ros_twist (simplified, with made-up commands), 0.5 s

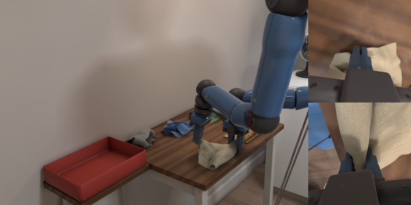R 389 -52 16, 0 0 -100, 100 8 0, 25. L 490 74 75, 20 3 -98, 17 -99 1, 3. Base. Camera -336 1121 702, 67 -66 -33, -71 -70 -5

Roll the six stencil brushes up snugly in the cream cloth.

right_twist: {linear: {x: 0.000, y: 0.000, z: 0.000}, angular: {x: 0.00, y: 0.00, z: 0.00}}
right_gripper: {position: 0.023}
left_twist: {linear: {x: -0.051, y: 0.005, z: 0.043}, angular: {x: 0.04, y: -0.33, z: -0.08}}
left_gripper: {position: 0.003}
cmd_vel: {linear: {x: 0.000, y: 0.000}, angular: {z: 0.000}}
